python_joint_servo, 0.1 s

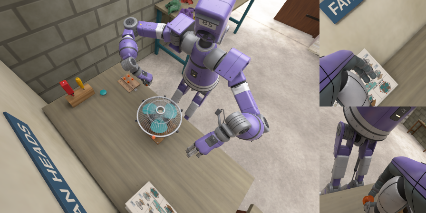R joints 92 69 -88 120 116 -79 -89, 291 -204 186, 0 0 -100, -70 72 0, 3, tips 15 34 124, 16 58 125, 7 45 64, -10 43 57. L joints 56 62 -8 115 69 -87 14, 478 320 359, 10 -3 -99, -96 25 -10, 64, tips 15 -7 124, 24 -86 125, 7 -87 125, -10 -40 66. Torso joints 492. Base. Camera 760 291 1040, -41 -30 -86, -70 71 8
right.servo_j([1.604, 1.203, -1.533, 2.089, 2.030, -1.381, -1.553])
right.gripper.move(0.003)
right.move_thumb(0.015, 0.034, 0.124)
right.move_index(0.016, 0.058, 0.125)
right.move_middle(0.007, 0.045, 0.064)
right.move_ring(-0.010, 0.043, 0.057)
left.servo_j([0.979, 1.084, -0.134, 2.002, 1.206, -1.527, 0.252])
left.gripper.move(0.064)
left.move_thumb(0.015, -0.007, 0.124)
left.move_index(0.024, -0.086, 0.125)
left.move_middle(0.007, -0.087, 0.125)
left.move_ring(-0.010, -0.040, 0.066)
torso.move(0.492)
base.move(0.000, 0.000, 0.000)

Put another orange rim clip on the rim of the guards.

right.servo_j([1.638, 1.178, -1.493, 2.144, 2.039, -1.291, -1.311])
right.gripper.move(0.000)
right.move_thumb(0.016, 0.042, 0.122)
right.move_index(0.017, 0.052, 0.123)
right.move_middle(0.007, 0.045, 0.063)
right.move_ring(-0.010, 0.043, 0.056)
left.gripper.move(0.065)
left.move_index(0.024, -0.085, 0.125)
